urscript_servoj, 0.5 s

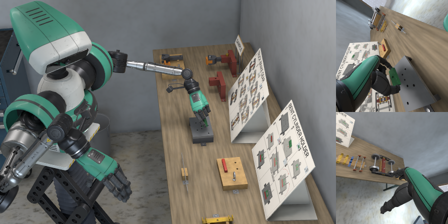R joints 52 78 -6 104 81 -101 15, 406 -436 487, 0 0 -100, 100 0 0, 96, tips 15 -12 123, 21 106 124, 4 106 125, -13 107 122, -28 104 102. L joints -20 61 15 90 100 -58 -93, 405 472 84, 33 13 -94, -41 91 -2, 36, tips 15 -12 124, 15 -81 125, 6 -45 63, -10 -42 56, -22 -42 51. Torso joints 385. Base. Camera 937 -1313 1425, -30 77 -57, 94 34 -4
servoj([0.9117, 1.3642, -0.1028, 1.8086, 1.4119, -1.7650, 0.2601]) # right
rq_move(0) # right
set_thumb([0.015, -0.012, 0.123]) # right
set_index([0.021, 0.106, 0.124]) # right
set_middle([0.004, 0.106, 0.125]) # right
set_ring([-0.013, 0.107, 0.122]) # right
set_little([-0.028, 0.104, 0.102]) # right
servoj([-0.3499, 1.0690, 0.2693, 1.5740, 1.7467, -1.0042, -1.6259]) # left
rq_move(160) # left
set_thumb([0.015, -0.012, 0.124]) # left
set_index([0.015, -0.081, 0.125]) # left
set_middle([0.006, -0.045, 0.063]) # left
set_ring([-0.010, -0.042, 0.056]) # left
set_little([-0.022, -0.042, 0.051]) # left
set_torso([0.385])
set_base([0.000, 0.000, 0.0000])

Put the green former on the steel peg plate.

servoj([0.9097, 1.3657, -0.1015, 1.8092, 1.4125, -1.7641, 0.2597]) # right
servoj([-0.3930, 1.0506, 0.3162, 1.5527, 1.7571, -1.0241, -1.6729]) # left
rq_move(199) # left
set_thumb([0.016, -0.035, 0.121]) # left
set_index([0.017, -0.058, 0.121]) # left
set_ring([-0.011, -0.042, 0.056]) # left
set_base([0.000, 0.000, 0.0004])
